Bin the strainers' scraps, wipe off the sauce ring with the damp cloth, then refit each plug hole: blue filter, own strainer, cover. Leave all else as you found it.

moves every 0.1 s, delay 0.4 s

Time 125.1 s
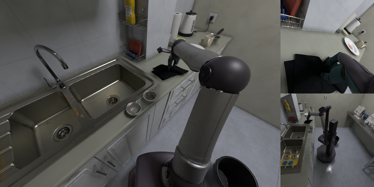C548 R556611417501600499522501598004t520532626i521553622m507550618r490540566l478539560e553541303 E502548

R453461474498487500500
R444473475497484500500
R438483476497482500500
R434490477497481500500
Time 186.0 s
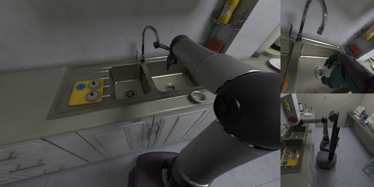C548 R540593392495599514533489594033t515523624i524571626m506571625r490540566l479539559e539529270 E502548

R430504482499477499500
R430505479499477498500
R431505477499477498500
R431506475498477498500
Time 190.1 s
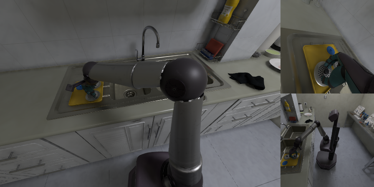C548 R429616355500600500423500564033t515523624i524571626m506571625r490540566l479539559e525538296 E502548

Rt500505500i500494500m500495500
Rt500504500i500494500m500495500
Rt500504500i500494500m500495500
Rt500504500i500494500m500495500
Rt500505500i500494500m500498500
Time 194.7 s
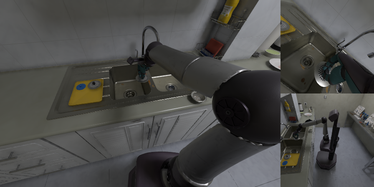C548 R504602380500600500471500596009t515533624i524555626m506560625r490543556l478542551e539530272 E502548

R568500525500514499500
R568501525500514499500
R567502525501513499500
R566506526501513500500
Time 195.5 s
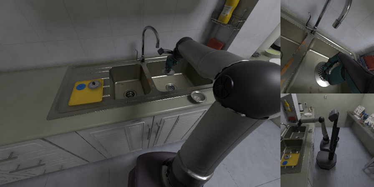C548 R553603397500600500505500600009t515533624i524555626m506560625r490543556l478542551e549533283 E502548

R540550522501499500500i499497499
R527559518501499500500t501510497m500493498
R517564515501501499500t501512496i499496498m499493497
R508565511500505499500t501513496i499495498m499492497
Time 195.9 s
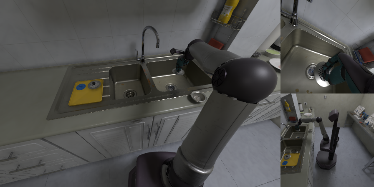C548 R570610405500600499513501599009t515533624i524555626m506560625r490543556l478542551e555537291 E502548

R502561509500507499500
R499545506501506500500
R498527503501504500500
R499511501
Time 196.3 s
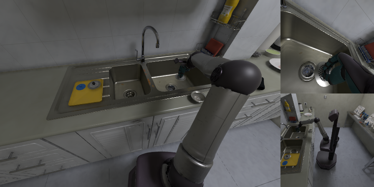C548 R579629411500600500513500599009t515534624i524555625m506560626r490543556l478542551e562544302 E502548

Rt500508498i499498499m500494497
R500501499
hold
hold
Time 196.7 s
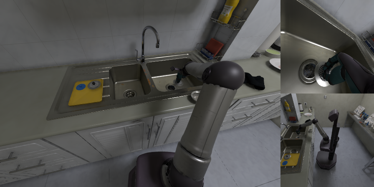C548 R579644413500600500519500598008t515534624i524554625m505560626r490543556l478542551e562549309 E502548

hold
hold
hold
hold
R499499500
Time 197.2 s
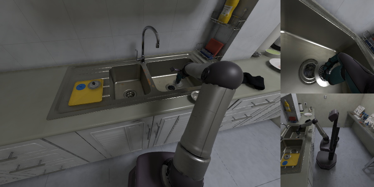C548 R579644413500600500520500598009t515534624i523555625m505560625r490543556l478542551e561550310 E502548

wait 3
R486514504
R473530508
R470540508
R477539506
R488530503
R495522501
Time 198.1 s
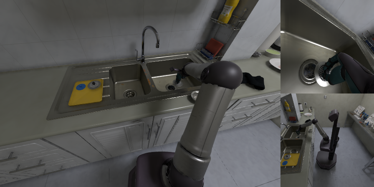C548 R577647414500600500520500598009t515534624i523555625m505560625r490543556l478542551e559551312 E502548

R498512500
Rt499509497i500498499
hold
hold
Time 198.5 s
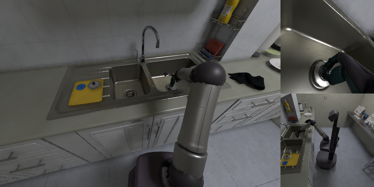C548 R570659416500600500520500598009t515534624i523555625m505560625r490543556l478542551e556556318 E502548

Rt499506498m500495498
Rt500502500i500499500m500498500
R501499499t500499500i500501500m500501500
Rt500497500i500504500m500503500
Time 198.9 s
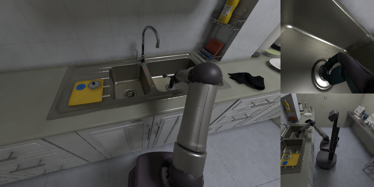C548 R570661417500600500520500598009t514534624i524555625m505561625r490543556l478542551e556556319 E502548

Rt500495500i500506500m500505500
Rt501489499i500514500m500510499r500498504l500498504
Rt501493500m500507500r500499504l500499503
Rm501504500r500498507l501498506
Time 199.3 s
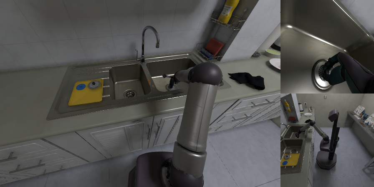C548 R570661417500600500520500598011t514533624i524555625m505561626r490543556l478542551e556556319 E502548

Rm501500500r500500504
Rr500500504l500500503
Rr500500502l500500502
Rr500500502l500500502
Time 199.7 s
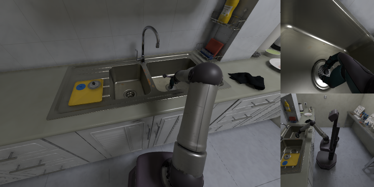C548 R570661417500600500520500598030t515524624i524567625m506570625r490542559l478541553e556556319 E502548

R500498499l501499502
R500492499r500499501
R500484499r500499501
R500471498500499500500r500499501
R501459497500498500500
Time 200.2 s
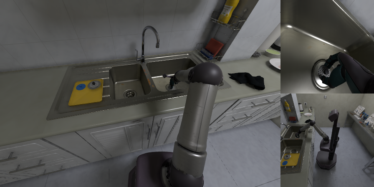C548 R570661417500600500520500598032t515524624i524570625m506570625r490541564l478540558e556556319 E502548

R502446493500500500500
R503437489500502500500
R503431486500506500500
R502430484500509500500
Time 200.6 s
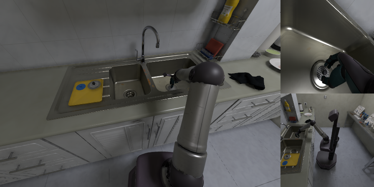C548 R570655416500600500519500598032t515524624i524570625m506570625r490540566l479539559e556553315 E502548

R497430483500511500500
R489432482500511500500e480479468
R475438480
R462447479
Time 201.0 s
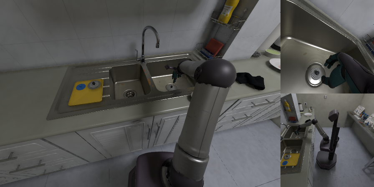C548 R571635413500600500522500597032t515524624i524570625m506570625r490540566l479539559e552544305 E502548

R448459479499498500500
R440470480499495500500
R435481482499493500500
R432489483500491500500
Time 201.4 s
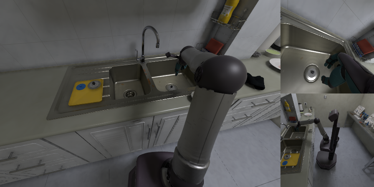C548 R567615408500600501532499595032t515524624i524570625m506570625r490540566l479539559e547538297 E502548

R430494484500490501500
R429497484500488501500
R429499485500487500500
R430499485500486500500
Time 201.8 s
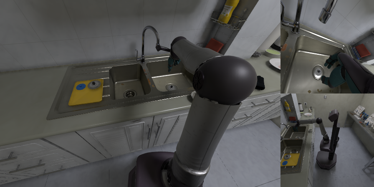C548 R547604405500600500528500596032t515524624i524570625m506570625r490540566l479539559e541534290 E502548

R429499485500485500500
R430499484500485500500
R430499484500484501500
R430499485500483501500
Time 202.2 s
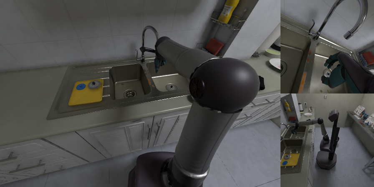C548 R524603400500600500515500599032t515524624i524570625m506570625r490540566l479539559e537533286 E502548

R430499485500482501500
R430499485500481500500
R430499484500480500500
R430499484500480500500
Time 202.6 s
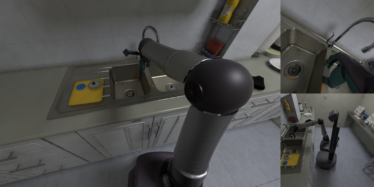C548 R500603395500600500497500600032t515524624i524570625m506570625r490540566l479539559e534533286 E502548

R430499485500480501500
R429499485500479501500
R430499484500479501500
R430499484500479501500
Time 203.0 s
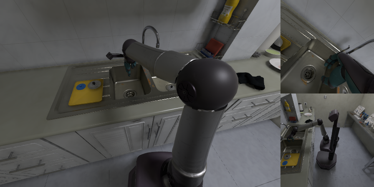C548 R479603391501600500478500598032t515524624i524570625m506570625r490540566l479539559e531534289 E502548

R430499484500479500500
R430499485500479500500
R430499484500479500500
R431499485500480501500
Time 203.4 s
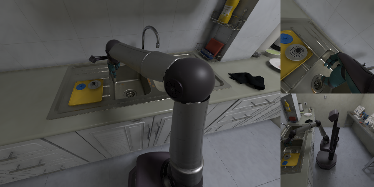C548 R453603386500600500453500588032t515524624i524570625m506570625r490540566l479539559e525539297 E502548

R433499485500483501500
R438499486500487501500
R455499489501492501500
R473499493
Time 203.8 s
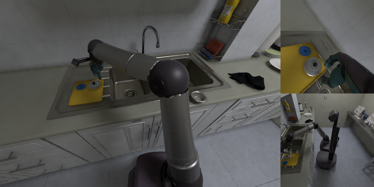C548 R432603381501600500435501576032t515524624i524570625m506570625r490540566l479539559e518544303 E502548

R489498496
hold
R499499499
hold
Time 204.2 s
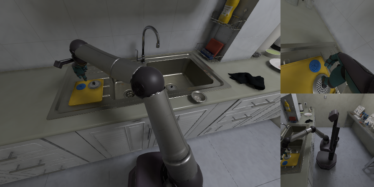C548 R411603377501600500424501565032t515524624i524570625m506570625r490540566l479539559e506553309 E502548

hold
hold
hold
hold
